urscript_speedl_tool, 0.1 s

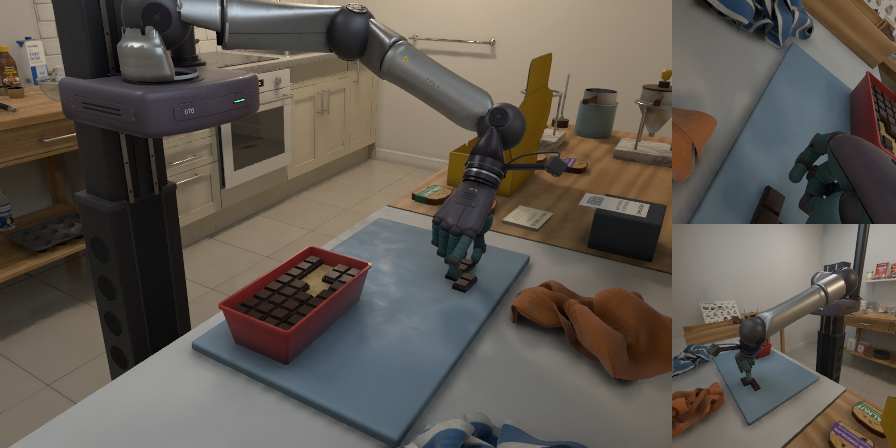R 211 410 755, 0 100 0, -60 0 -80, 34, tips 16 13 110, 16 80 111, 6 44 74, -10 41 66, -22 39 60. Base. Camera 450, 0 40 92, 100 -1 0

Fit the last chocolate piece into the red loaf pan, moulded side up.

speedl(in_tool([0.003, 0.000, 0.054, 0.00, 0.00, 0.00]), a=5)
rq_move(165)
set_thumb([0.000, 0.000, 0.000])
set_index([0.000, 0.000, 0.000])
set_middle([0.000, 0.000, 0.000])
set_ring([0.000, 0.000, 0.000])
set_little([0.000, 0.000, 0.000])
set_base([0.000, 0.000, 0.00])
